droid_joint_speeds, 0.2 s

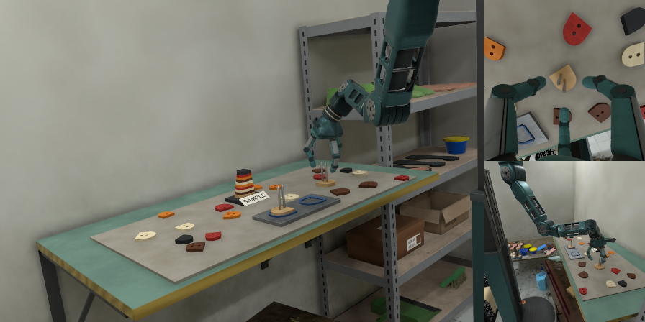R joints 34 26 77 40 -80 110, 540 -214 79, 14 -4 -99, -81 -57 -9, 68, tips 0 -42 153, 37 21 152, -37 21 153. Torso joints 833. Base. Camera -428 905 409, 77 -61 -20, -64 -76 -11

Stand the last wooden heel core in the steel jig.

[-0.17, 0.12, -0.37, -0.64, 0.65, 1.26, 0.54, 0.000, 0.000, 0.000, 0.000, 0.000, 0.000, 0.000, 0.000, 0.000, 0.000, 0.000, 0.000, 0.00]
